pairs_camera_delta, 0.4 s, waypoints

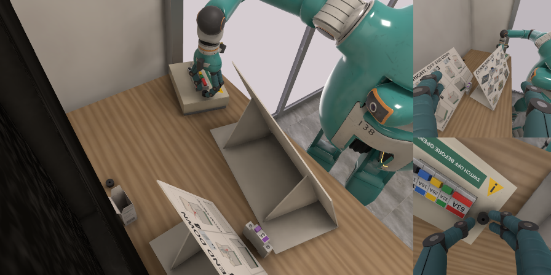R -5 -156 952, -7 63 77, 82 48 -31, 22, tips 0 -20 145, 12 19 146, -12 19 147. L 401 95 375, -74 -24 63, 63 -58 51, 126, tips 0 75 145, 12 -74 147, -12 -74 147. Base. Camera 739, 7 -62 -78

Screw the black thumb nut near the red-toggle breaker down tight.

R: position x=+0 y=+4 z=+1 rotation rx=+3.9 ry=-33.7 rz=-42.0 grip=+1 thumb thumb_x=+0 thumb_y=+1 thumb_z=+0 index index_x=+0 index_y=+0 index_z=+0 middle middle_x=+0 middle_y=+0 middle_z=+0 | L: position x=+0 y=+1 z=+1 rotation rx=+0.1 ry=+0.0 rz=-0.2 | base forward=+0 left=+0 turn_left=+0.0
